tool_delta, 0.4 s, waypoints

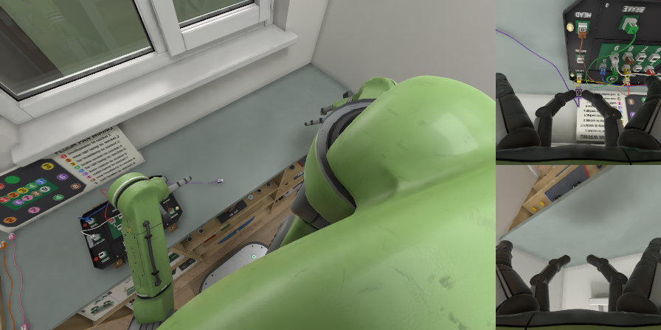R 321 582 539, -7 87 49, -99 0 -14, 126, tips 18 -98 131, 18 104 128, -18 21 146, -18 -22 147. L -293 607 240, -26 89 38, -80 2 -60, 126, tips 18 98 131, 18 -104 128, -18 -11 146, -18 13 146. Base. Camera 729, 0 87 49, 100 0 0

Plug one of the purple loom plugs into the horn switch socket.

R500500500t500500500i500500500m500500501r500500500 L501502503499498502500t500500500m501509496r499490495 B500500500
